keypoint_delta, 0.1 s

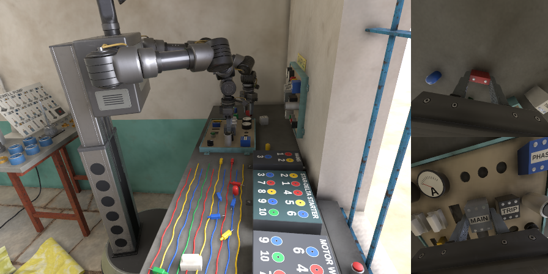R 81 502 1137, 0 100 0, -17 0 -99, 46. L 219 528 1418, 0 100 0, 52 0 -86, 41. Base. Camera 555, -3 43 90, 100 8 0

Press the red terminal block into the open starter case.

R500500500503500513499500488 L500503500495500510506499491 B500500500
